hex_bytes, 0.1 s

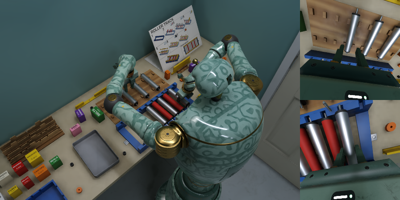R 201 1226 975, -17 97 19, 73 0 68, 31. L -106 1165 1002, 0 100 0, 74 0 67, 36. Base. Camera 2134, 1 79 62, 100 -1 0

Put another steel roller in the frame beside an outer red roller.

7EF802838800800800FFB800800800800800800ABE800800800
